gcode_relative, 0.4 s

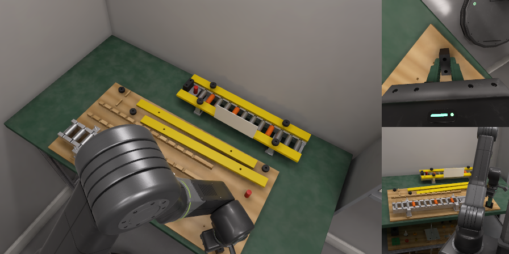R 89 -434 41, 0 0 -100, -3 100 0, 19. Base. Camera -32 -258 905, 51 -21 -84, -28 -96 6

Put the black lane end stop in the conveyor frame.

G91 G1 X2.3 Y1.0 Z10.4 A0.1 B0.0 C-0.5 S0.1
